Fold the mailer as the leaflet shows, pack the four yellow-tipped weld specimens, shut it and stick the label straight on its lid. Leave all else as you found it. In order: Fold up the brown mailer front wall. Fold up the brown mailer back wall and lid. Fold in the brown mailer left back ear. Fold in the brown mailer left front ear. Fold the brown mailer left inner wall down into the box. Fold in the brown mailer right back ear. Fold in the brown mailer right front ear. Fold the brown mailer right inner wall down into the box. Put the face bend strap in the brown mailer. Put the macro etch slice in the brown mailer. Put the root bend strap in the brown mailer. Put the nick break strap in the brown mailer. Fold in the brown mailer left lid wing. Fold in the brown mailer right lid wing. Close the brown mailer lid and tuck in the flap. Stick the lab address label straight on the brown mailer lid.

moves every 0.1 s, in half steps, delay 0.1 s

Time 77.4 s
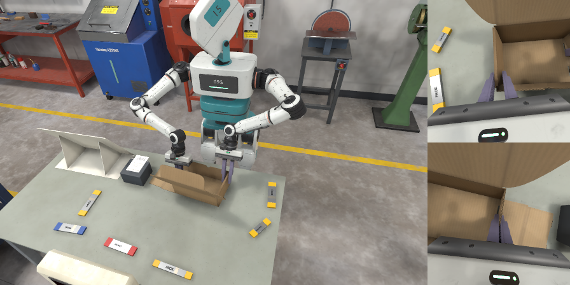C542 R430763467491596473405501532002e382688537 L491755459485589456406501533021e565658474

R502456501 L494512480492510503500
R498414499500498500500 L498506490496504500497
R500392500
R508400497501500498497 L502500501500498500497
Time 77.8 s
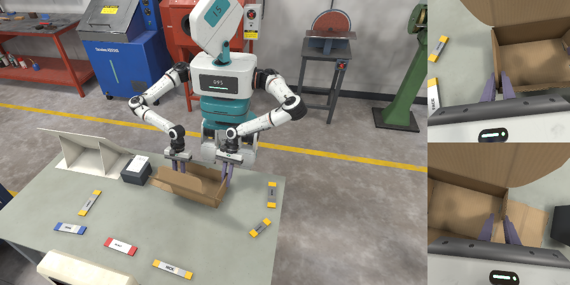C542 R431754468492596473405501531026e381684537 L489756455480586453408500540015e565659475

R541438475501502489496 L502500501500498500500
R577476454501502478500 L502502501500500500497
R595494443499502473500 L500502500
R596496441498502471497
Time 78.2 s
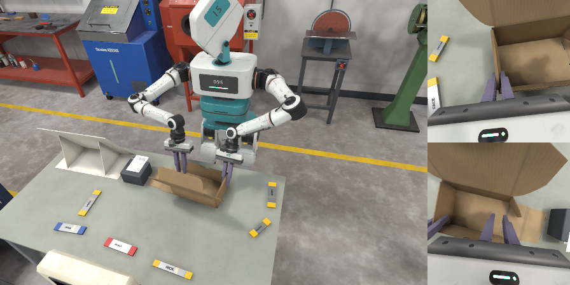C542 R440739463500597474405508531022e385679532 L489756455480586453408500539011e566659475

R595496443498502471500
R595496443498504471497
R598496442498504471500
R595496443498502471497
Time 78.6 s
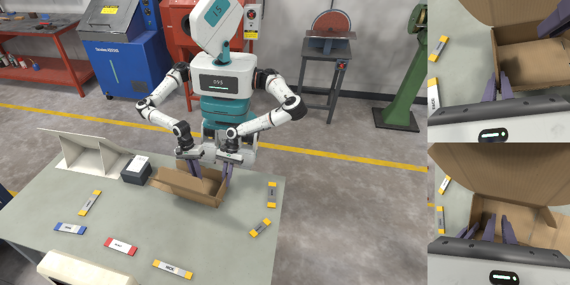C542 R460738450520594473410529533016e397682523 L489756455480586453408500540011e566659475

R581496450497502474500
R565502460498502477497 L500500500500500500497
R541516475
R521528488500502496497
